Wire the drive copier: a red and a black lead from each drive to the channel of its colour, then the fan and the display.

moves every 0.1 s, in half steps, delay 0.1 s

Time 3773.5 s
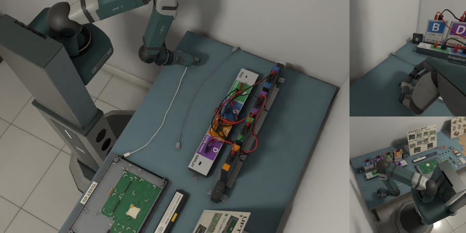C563 R493850495526580555591500458001t519535606i520557608m507544563e474725481

R575440505499502501500
R579434504
R581430502500502500500t501504498
R575426499499504501500
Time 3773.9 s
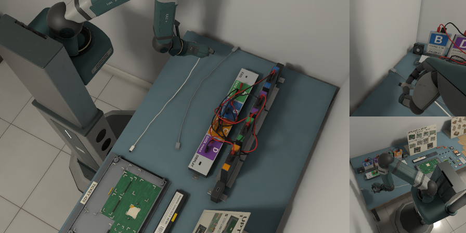C563 R510837496526580554590500456002t518534606i518557608m507545562e469708477

R571422498
R567418496497502500500
R558422496499502499500
R536450497
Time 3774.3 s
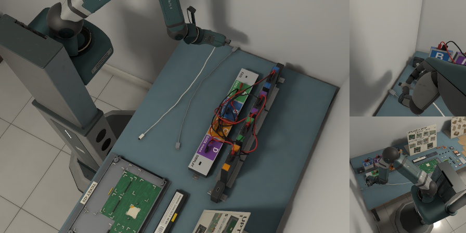C563 R524820495527581552589500455002t519534606i518557608m507545562e461694474

R514482498
hold
hold
hold
hold
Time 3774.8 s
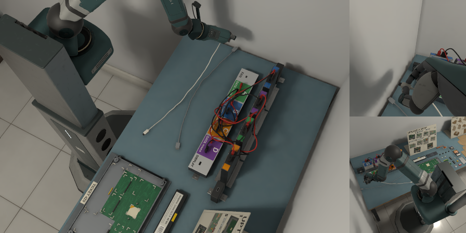C563 R526817495527581552589499454002t519534606i518557608m507545562e460693473

hold
B497500500
B490500502
B479500503
B467500504
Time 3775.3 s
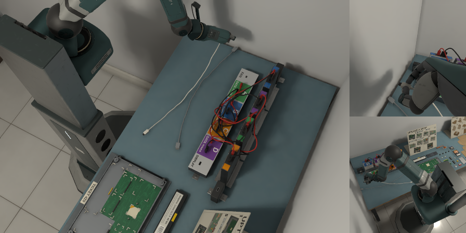C563 R524818494527581552589500455002t519534606i518557608m507545562e457693471

B456500504
R497498497 B448500506
B441500508
B437500509
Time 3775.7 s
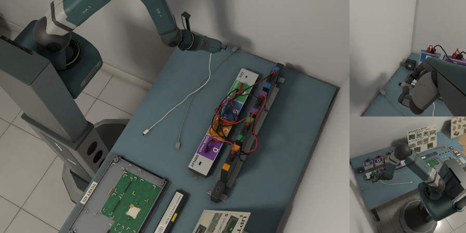C563 R513818480526581553590500457002t519534606i518557608m507545562e446693454

B434500510
B433499511
B434499512
B438500510
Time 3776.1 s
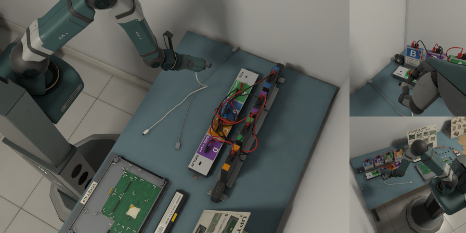C563 R497817460524581554592499460002t519534606i518557608m507545562e430693432

B444500508
B451500508
B460500507
B470500505
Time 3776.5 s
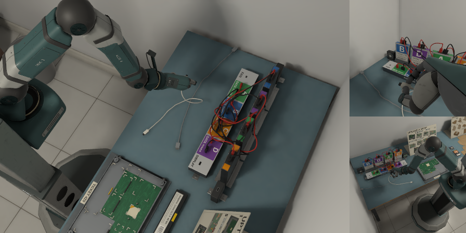C563 R484817442523581554592499462002t519534606i518557608m507545562e419693414

B482500504
hold
hold
hold
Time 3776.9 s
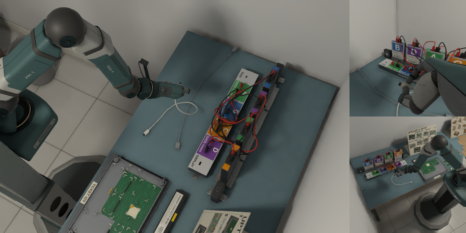C563 R481817438523581554593499462002t519534606i518557608m507545562e417693411

hold
hold
hold
R505498504
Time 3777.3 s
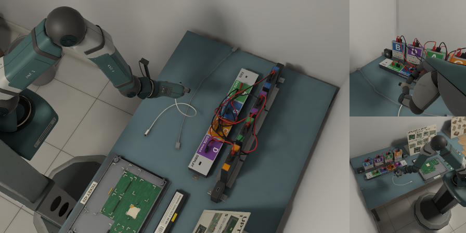C563 R481817438522581554593499462002t519534606i518557608m507545562e417693411

R530486510
R557470519
R569462525
R569458525
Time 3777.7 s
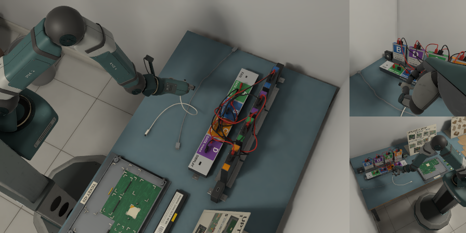C563 R489813441522581555593500463002t519534606i518557608m507545562e416692411

R568452524500498500500
R565448523
R561446521
R556448520500500500500
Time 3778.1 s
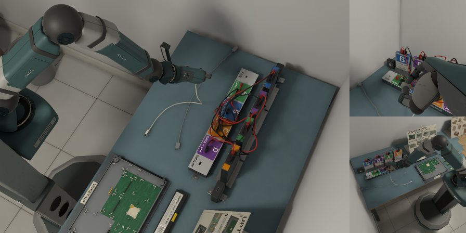C563 R503803446521581555593500463002t519534606i518557608m507545562e415691411

R534466512t500504499i501495497
R511486504
R500498500
hold
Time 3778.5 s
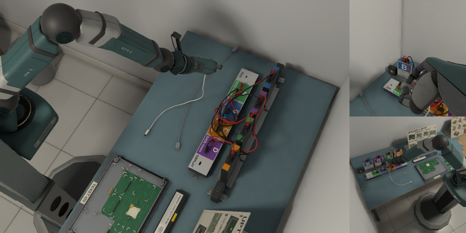C563 R509797449521581555593500464002t519534607i518557608m507545562e415690411

hold
hold
hold
R542498499498502501500
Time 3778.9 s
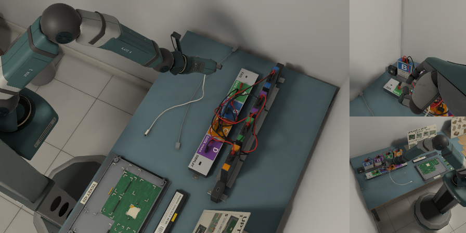C563 R509798448521581555593500464002t519534607i518557608m507545562e415690411

R585498496
R604498491498504501500t500505498i501495497
R603496487498504501500t500506497i501494496
R599490482497504500500t500507496i501492495
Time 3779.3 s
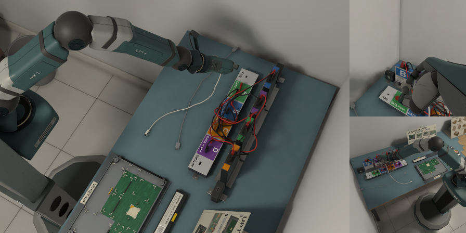C563 R528797447521582553592501461002t519534607i518557607m507545562e423700411

R600488477499506498500t500508496i502491495
R600490469499506498500t500509495i502491494
R596496465497506500500t500511495i502490494
R589510458497506500500
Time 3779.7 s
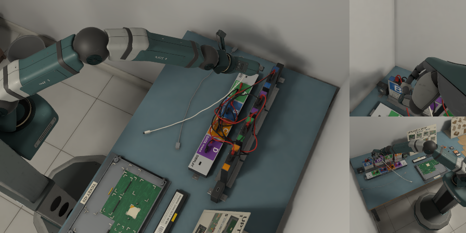C563 R549795442523583550591501458002t519534606i519557607m507545562e431717409

R576530458497506500500t501511495i503489494
R549560468
R523580480
R506576491502502499500t502511494i496489492
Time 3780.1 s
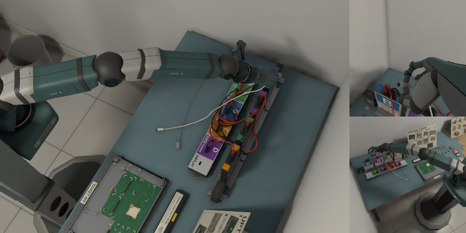C563 R560807436524584549590500455001t517534607i527555607m507545562e436741406

R500564493502502499500t503508496i494493495
R497550492t503505497i494495496
R496538495i500495497
R498520497t499506496
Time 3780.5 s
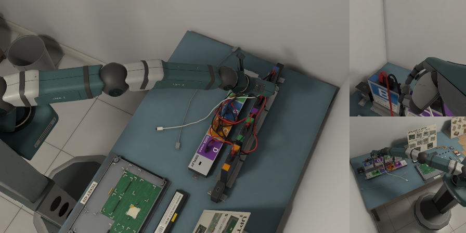C563 R560818434525584549589500455002t520534607i519556607m507545562e436750406

Ri501495498
hold
hold
hold
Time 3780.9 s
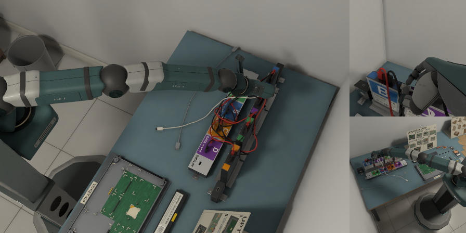C563 R559819434525584549589500455002t518534607i519556607m507545562e436751406

R500502500503504498500t500506497i501496498
R500502500506506495500t500505498i500497499m500500501
R498504501506504495500t500504498m500500502
R498504501503502498500t500503498i500498499m500499503
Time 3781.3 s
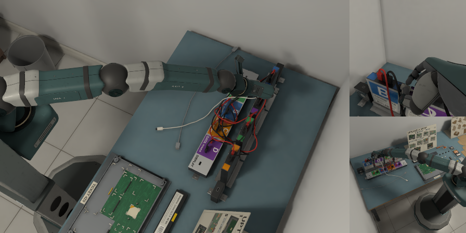C563 R560819434528581551588500452002t518534607i518557608m507545563e436748406

R500506500m500499503
R500508500m500499503
R499510498t500503499
R499512498
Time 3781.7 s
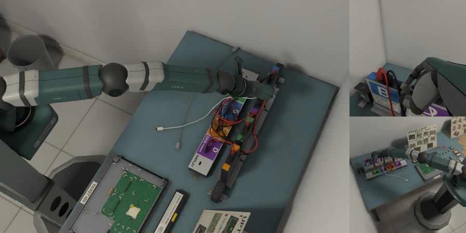C563 R559820434529581551588499452001t518534606i518557608m507544567e436749406

R499516498m500500501
R500516500m500500501
R500514500m500500502
hold
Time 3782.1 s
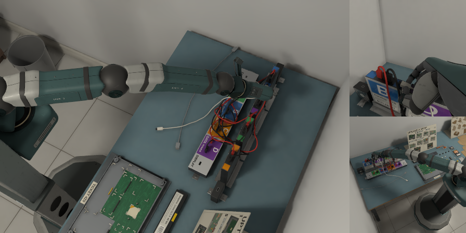C563 R559822434529581551588499452001t519534606i519557607m507544568e436751406

Rt499502500i500498500
Rm500500501
R500508500501502502500
hold
R500506500500500500500
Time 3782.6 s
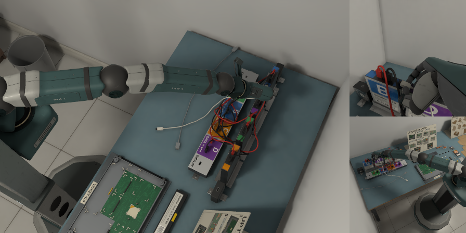C563 R559822434529581551587500451001t518534607i518557608m507543569e436751406

Rm500500501
hold
Rt499504499i500497499
Rt500506497i501495497
R500504500t500509496i501492496m500500498
R500502500t500510495m500500497
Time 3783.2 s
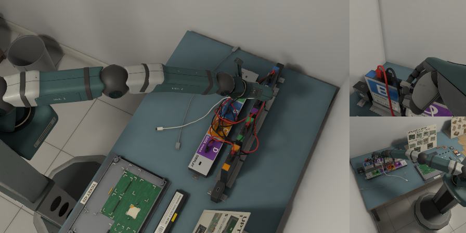C563 R560822434529581551588500452001t518534606i519556607m507543570e436751406

hold
Rm500500497
R498502501i502492496m500500497
Rm500500497
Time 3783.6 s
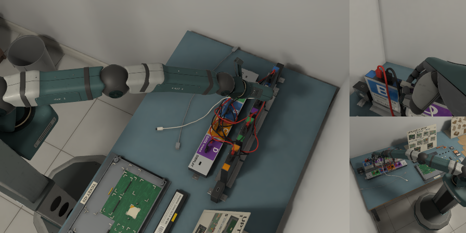C563 R559822434529581551588500452000t518535606i519556608m507543566e436751406

hold
R500498500m500501498
R498484501
R500464503t500508497i500493496
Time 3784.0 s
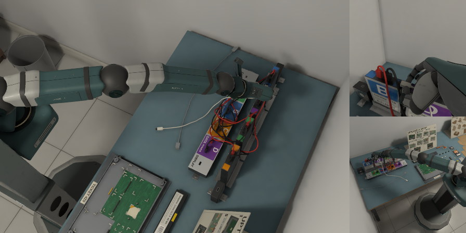C563 R559821434528581551588500452001t518535606i520556608m507544563e436749406

R498442507t501505498i500495497m500501499
R491428514t501504498i500496498m500501500
R470428530503498500500
R447436546504496502500m500500501
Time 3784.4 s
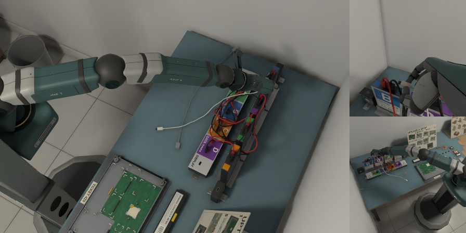C563 R557807437528580553588500452001t518534606i519557608m507545563e435732407

R427454556504494502500t500505498
R414470555504494502500t501506497i501494497
R406482551502492503500t501507497
R403486544498490501500t501508497i501493496
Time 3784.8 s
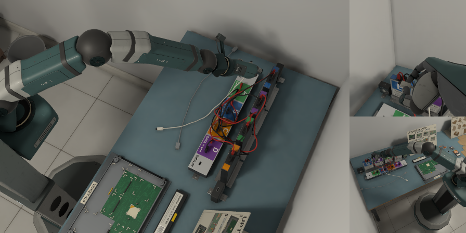C563 R539800448525579556590502456001t518535606i519557608m507545563e428710411

R404492535492484499500i501492496m500500499
R412500527482478496500t501509496i502491495
R433506518478474494500
R457512510474474492500
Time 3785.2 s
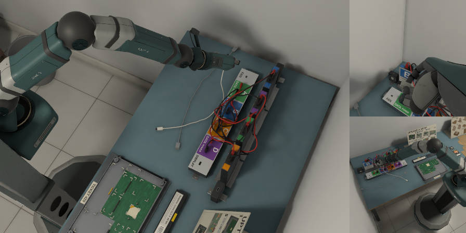C563 R521799453520584551595495470001t518535606i520556608m507545562e421698413

R474514505474474492500t501508496i500492496
R483512501474476492500t500505498i499495498
R484512499474476492500t500504498i499496498
R486512498473474491500m500500501
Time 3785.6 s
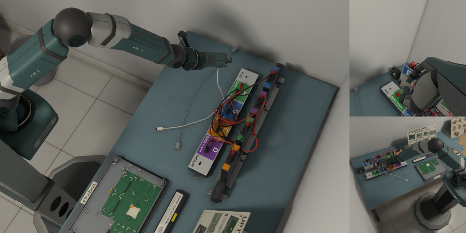C563 R517802452518591537598485490001t517535606i519557608m507545562e420697414

R488512497473476491500t501504498
R488512494473476491500
R488510494473476491500
R486510495474476489500
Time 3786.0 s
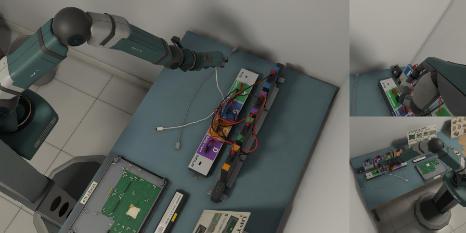C563 R514805451519596521597478512001t518534606i518557608m507545563e419697414

R488510494474476489500
R488510494473476491500
R490508493473476491500
R490508493474478489500
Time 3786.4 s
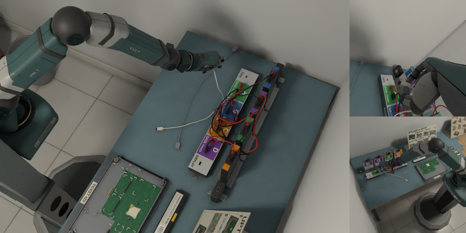C563 R512807449524597506591475533001t518534606i518557608m507545563e419697415

R490510493474478489500
R490508493473476491500
R490506493473476491500
R490506493474478489500
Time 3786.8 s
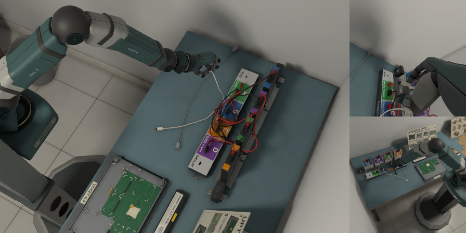C563 R510808447532594491582477553001t518534606i518557608m507545563e419696415

R490506493474478489500
R491506492473476491500
R491504492473476491500
R492504493473478491500
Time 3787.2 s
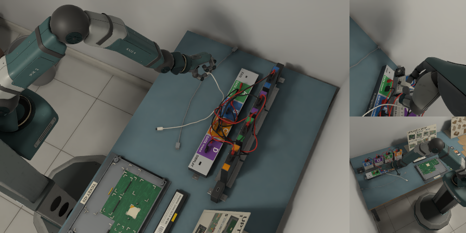C563 R508810444542589479570484570001t518534606i518557608m507545563e418696415

R492502493474478489500
R494504492473478488500
R494502492472476489500
R492502493473478491500
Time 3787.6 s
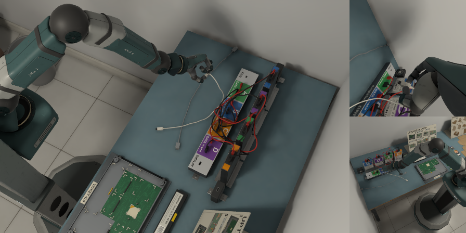C563 R507810442553579470555494583001t518534606i518557608m507545563e418696416

R492500493474478489500
R494500492473478488500
R494500492472478489500
R495500494474480489500
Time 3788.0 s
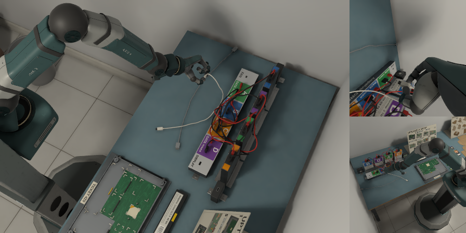C563 R506809441564568465541508591001t518534606i518557608m507545563e417695416

R496500495482488493500
R498500497493496498500
R500500500
hold
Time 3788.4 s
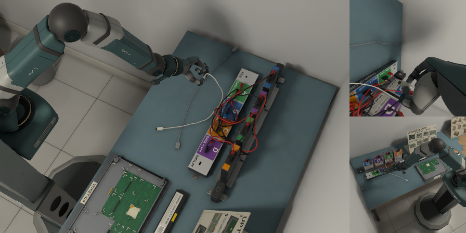C563 R506809440569563464536513592001t518534606i518557608m507545563e417695416

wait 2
R500500500500500500500 B504500500
B514500500
B528500500
B541500500
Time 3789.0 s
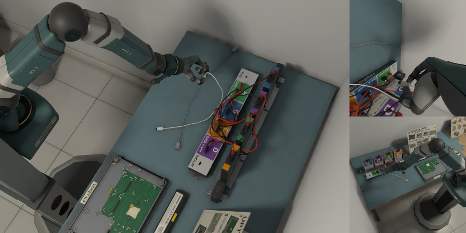C563 R507809443569563465536513593001t518534606i518557608m507545563e420695421

B552500500
B558500500
B561500500
R500500500 B558500500
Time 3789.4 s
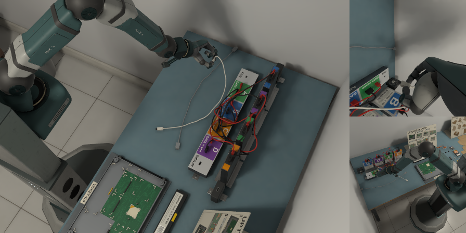C563 R518809464569564465536513593001t518534606i518557608m507545563e431695442

B552500500
B542500500
B530500500
B515500500
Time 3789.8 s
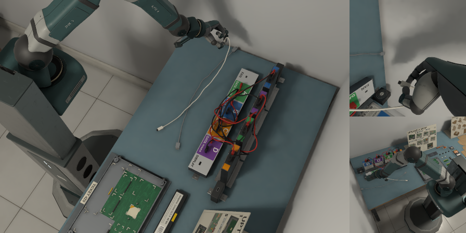C563 R528810483569564464536513592001t518534606i518557608m507545563e439695459

hold
hold
hold
hold
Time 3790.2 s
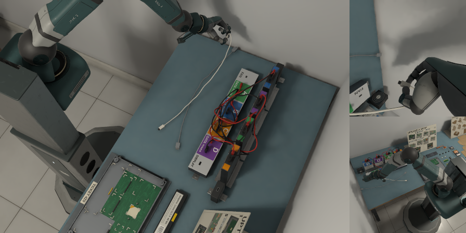C563 R528809484569564465536513592001t518534606i518557608m507545563e440695459

hold
hold
hold
hold
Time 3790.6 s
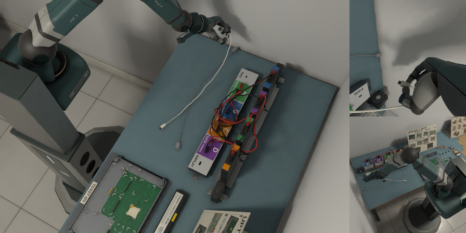C563 R528809484569564465536513593001t518534606i518557608m507545563e440695459

R512538486500500490500
R525574471500502480500
R527588462500502477500t500505499i501495497
R521582464499502478500t500506498i502494496
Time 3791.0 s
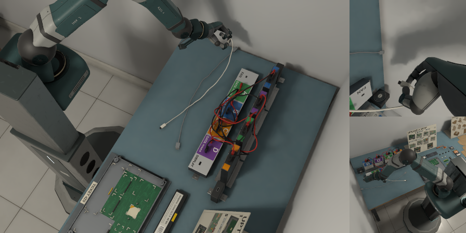C563 R532819480574557464537510592001t518534606i518557608m507545563e447707459

R511570469498502484500i502493496
R510558477500502490500t500508497i501492496
R512544483t500507497i500493497m500500499
R512532489500502500500t501504498i500496498
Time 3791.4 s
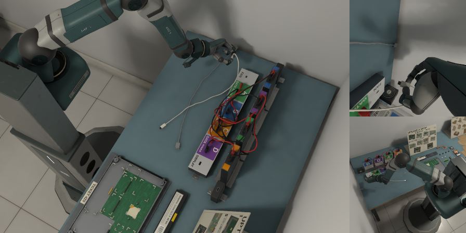C563 R535833474578549462540507591001t517535607i519556608m507545563e453720458

R505516494
R499506498500500500500m500500501
hold
hold
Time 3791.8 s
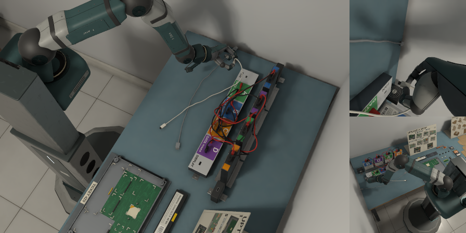C563 R536836473578549461541507591001t517534607i519556608m507545563e454723458

R534500485502504496500
R561504469502508493500
R562516466501508494500
R545524473501506494500t500506497i501495497
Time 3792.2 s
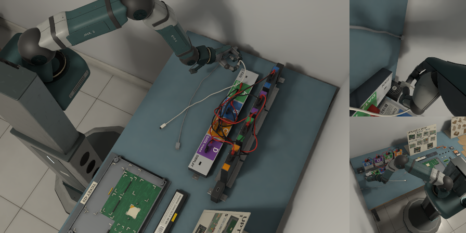C563 R544837469578547459544505589001t517534607i519556608m507545564e456728455

R525528484i501494497
R511530492t501507496i501493496m500500499
R505520496500500500500t501504498i501496498
hold
